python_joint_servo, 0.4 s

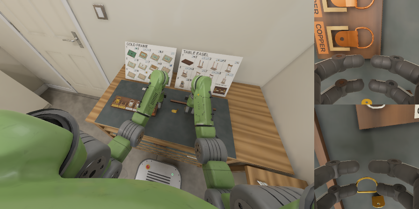R joints -12 -5 70 45 122 144 -39, 525 -104 874, 0 -1 -100, -99 10 0, 10, tips 18 -16 129, 18 10 127, -18 21 131, -18 -21 131. L joints -11 -6 67 53 117 151 -53, 513 113 873, 0 1 -100, 100 -3 0, 6, tips 18 12 130, 18 -11 130, -18 -11 130, -18 11 130. Torso joints 668. Base. Camera 102 18 1503, 54 14 -83, 25 -97 0
right.servo_j([-0.214, -0.083, 1.230, 0.793, 2.134, 2.516, -0.684])
right.gripper.move(0.010)
right.move_thumb(0.018, -0.016, 0.129)
right.move_index(0.018, 0.010, 0.127)
right.move_middle(-0.018, 0.021, 0.131)
right.move_ring(-0.018, -0.021, 0.131)
left.servo_j([-0.196, -0.108, 1.164, 0.932, 2.040, 2.636, -0.932])
left.gripper.move(0.006)
left.move_thumb(0.018, 0.012, 0.130)
left.move_index(0.018, -0.011, 0.130)
left.move_middle(-0.018, -0.011, 0.130)
left.move_ring(-0.018, 0.011, 0.130)
torso.move(0.668)
base.move(0.000, 0.000, 0.000)

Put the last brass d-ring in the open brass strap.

right.servo_j([-0.319, -0.067, 1.214, 0.791, 2.147, 2.519, -0.685])
right.gripper.move(0.011)
right.move_thumb(0.018, -0.017, 0.129)
right.move_index(0.018, 0.011, 0.127)
right.move_middle(-0.018, 0.012, 0.127)
right.move_ring(-0.018, -0.012, 0.127)
left.servo_j([-0.199, -0.107, 1.150, 0.949, 2.046, 2.639, -0.895])
left.gripper.move(0.007)
left.move_index(0.018, -0.012, 0.131)
left.move_middle(-0.018, -0.012, 0.131)
left.move_ring(-0.018, 0.012, 0.131)
